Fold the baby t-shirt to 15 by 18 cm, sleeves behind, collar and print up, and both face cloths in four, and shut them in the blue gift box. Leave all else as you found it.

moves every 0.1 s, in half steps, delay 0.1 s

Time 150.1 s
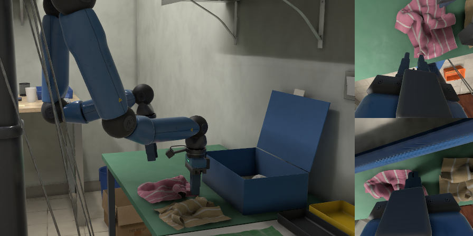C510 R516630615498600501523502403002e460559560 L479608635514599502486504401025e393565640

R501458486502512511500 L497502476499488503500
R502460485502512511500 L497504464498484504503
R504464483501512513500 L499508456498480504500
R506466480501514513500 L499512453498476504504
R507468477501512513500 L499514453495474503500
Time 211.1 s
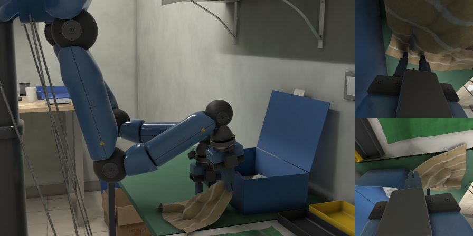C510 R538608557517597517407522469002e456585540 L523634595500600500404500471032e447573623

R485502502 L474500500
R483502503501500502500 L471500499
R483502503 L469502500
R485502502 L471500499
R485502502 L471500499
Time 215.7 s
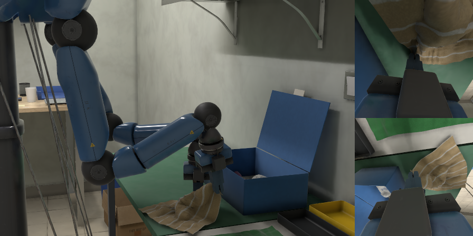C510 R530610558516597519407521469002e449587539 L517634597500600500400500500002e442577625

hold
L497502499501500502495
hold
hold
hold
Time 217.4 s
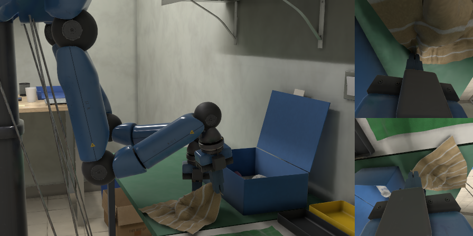C510 R531609558517597519407522469002e449587539 L517632598501600500400501498002e440578625

R500486504502502492500 L498450520501488490500
R501484506503502489500 L497440525502486487500
R502480511504502488500 L497436530502482485500
R502476515504504488500 L497434533504482483500
R501472521503502489500 L496438535502486485500
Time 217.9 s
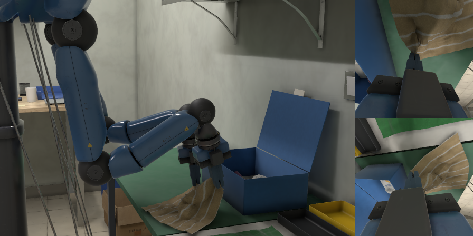C510 R531605560526594520409531472002e446587539 L516617604514599502402514485002e435580628

R499470524501500490500 L496444535501488486500
R499470529500500493500 L497450537501490486500
R498470532500502493500 L496452540502492485500
R498468534502502492500 L496452543501494486500
R498468539502500492500 L495454545501494486500
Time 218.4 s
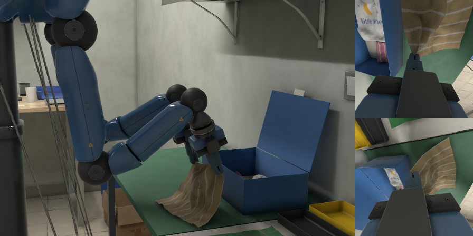C510 R531597567534592520412539473002e446587540 L515602615528596505407528476002e430583632

R497470542501500494500 L496456547501492486500
R497472542501500494500 L493460546501492486500
R496474543500500493500 L494464548501492486500
R494474544500500493500 L494466548501492486500
R494474544501500494500 L493468546501494486500
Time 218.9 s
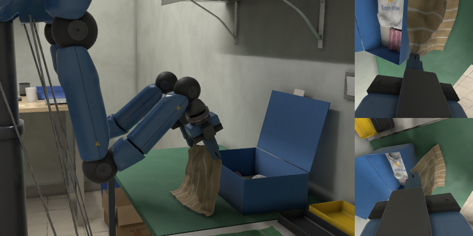C510 R530589579540589521414545474002e449586543 L513590628540591507414540469002e426584635

R494476544501500494500 L493472546500496488500
R494478544501500494500 L494474548499498494500
R495480545500500496500 L494476548500500496500
R496482547 L494478551499500494500
R494482548501500497500 L492480552497498495500
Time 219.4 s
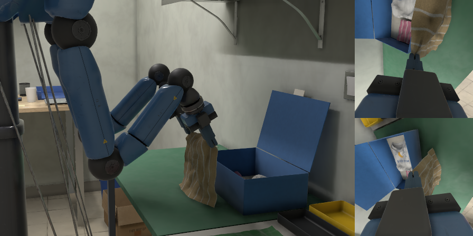C510 R528582591544587521416548474002e453585549 L512583641547588507418547467002e424585639

R491482550500500496500 L492480552497498495500
R491482550 L492482552
R493486546499500498500 L492486547500500496500
R495490541501500497500 L493488542500500496500
R495492534501500497500 L495490534498500497500
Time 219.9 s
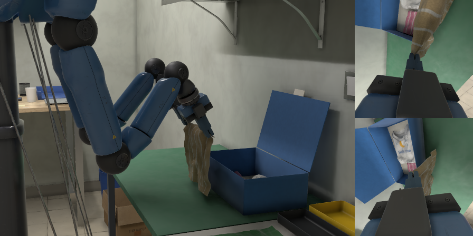C510 R526578605546586520418550474002e456583556 L509578655551586506420550466002e424585643

R495492526 L495492526
R496496517499500498500 L497496518501498497500
R497498511 L499498510
L499498506
hold
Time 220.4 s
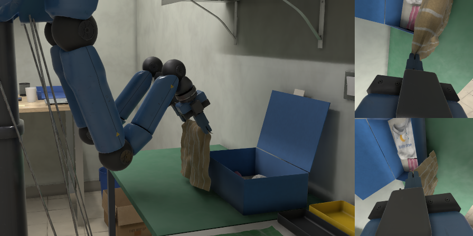C510 R525577611548586520418551474002e457583559 L509577661553585506421551465002e424585645

hold
hold
hold
hold
hold
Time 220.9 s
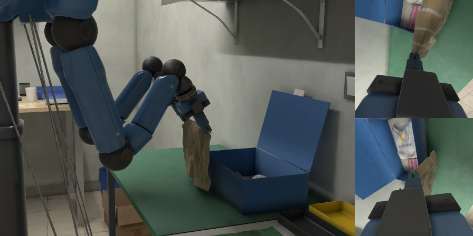C510 R526577610548586520418551474002e457583559 L509577661553585506421551465002e424585645

hold
hold
hold
R497500499 L497502499
R493504497 L493504497
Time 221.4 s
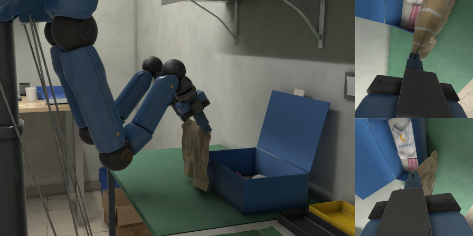C510 R526577610548586520418551474002e457583559 L509577661553585506421551465002e423585645

R488508496 L488508496498500501500
R483512492 L481512495
R477518489499500503500 L475518494499500503500
R472522489 L470522490
R468524489498500504500 L468524489499500503500
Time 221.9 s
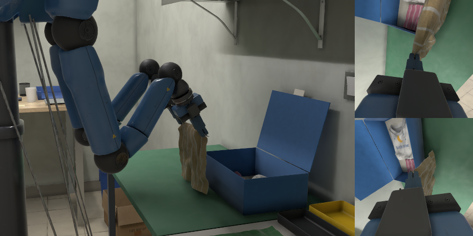C510 R521581608547586519418550474002e452585554 L504581660551586505421550465002e416586643

R467526488498500504500 L468526489500502504500
R467528488499500506500 L468528489501502506500
R468530489499500506500 L468528489500500507500
R469528488499500506500 L468528489499500506500
R469528488499500506500 L468530489499500506500
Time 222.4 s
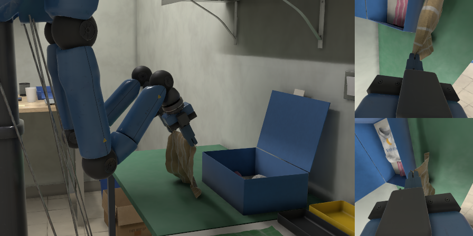C510 R512589605543589518416546473002e445587548 L495588657547588505418546465002e406588641

R467530488499500506500 L468530489500500504500
R467530488499500506500 L468528489501500506500
R469530488499498506500 L468528489500502507500
R469530488498498504500 L468530489499502506500
R469530488497500507500 L468530489499500506500
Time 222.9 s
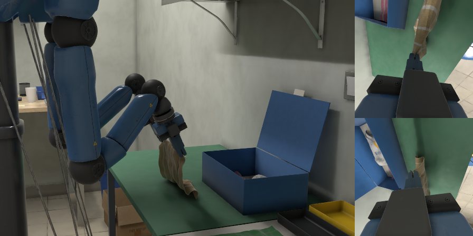C510 R503597602538591517414542471002e438588540 L486597654542591504415541466002e394587638

R468528489497500507500 L468528489500500507500
R468528489497500507500 L468528489500500507500
R469530488497500507500 L468530489500500507500
R469530488499500506500 L469530488500500507500
R468528489499500506500 L469530488500500507500
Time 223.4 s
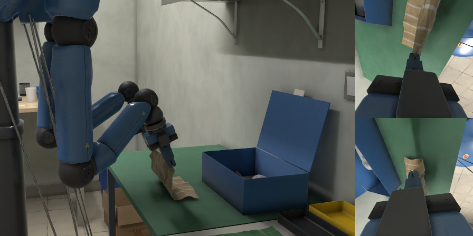C510 R495605599533593515411536470002e432588533 L477605651536593503413535466002e384586637

R469528488498500508500 L470528490500502507500
R473526491498500508500 L471524492500502507500
R477522493 L477522493
R482516494498500504500 L482518494500500504500
R487512494 L488510496
